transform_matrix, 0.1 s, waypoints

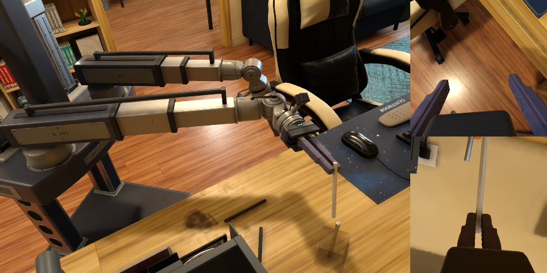R 855 -156 213, 64 -77 -8, 76 64 -14, 7. L 689 228 8, 34 3 -94, 17 -99 3, 80. Camera 793 -670 721, -31 71 -64, 95 30 -12
right matrix: -0.158 0.755 0.636 0.855 -0.030 0.640 -0.767 -0.156 -0.987 -0.140 -0.078 0.213; gripper: 0.007
left matrix: 0.926 0.168 0.339 0.689 0.167 -0.985 0.032 0.228 0.339 0.027 -0.940 0.008; gripper: 0.080

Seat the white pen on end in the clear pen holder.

right matrix: -0.155 0.756 0.636 0.879 -0.020 0.642 -0.767 -0.184 -0.988 -0.131 -0.084 0.199; gripper: 0.000
left matrix: 0.926 0.169 0.339 0.688 0.168 -0.985 0.032 0.228 0.339 0.027 -0.940 0.009
